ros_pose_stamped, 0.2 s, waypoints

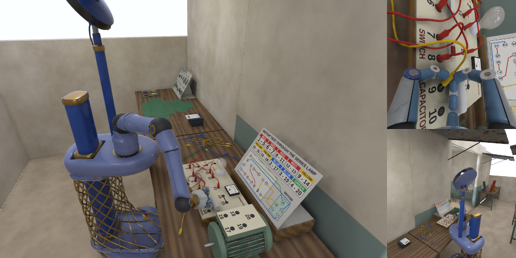R 516 -223 70, 41 71 -57, 89 -19 41, 7, tips 0 -13 132, 8 7 131, -6 8 131. Base. Camera 471 -1036 909, -3 88 -48, 100 3 1
pose: {position: {x: 0.5162, y: -0.2225, z: 0.0704}, orientation: {x: -0.627, y: -0.627, z: -0.446, w: 0.119}}
gripper: {position: 0.0067}
thumb: {thumb_x: 0.0000, thumb_y: -0.0134, thumb_z: 0.1322}
index: {index_x: 0.0076, index_y: 0.0074, index_z: 0.1305}
middle: {middle_x: -0.0059, middle_y: 0.0081, middle_z: 0.1308}
base: {forward: 0.0000, left: 0.0000, turn_left: 0.000}

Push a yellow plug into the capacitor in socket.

pose: {position: {x: 0.5106, y: -0.2309, z: 0.0710}, orientation: {x: -0.615, y: -0.644, z: -0.425, w: 0.160}}
gripper: {position: 0.0000}
thumb: {thumb_x: 0.0000, thumb_y: -0.0041, thumb_z: 0.1263}
index: {index_x: 0.0005, index_y: 0.0003, index_z: 0.1249}
middle: {middle_x: -0.0002, middle_y: 0.0001, middle_z: 0.1238}
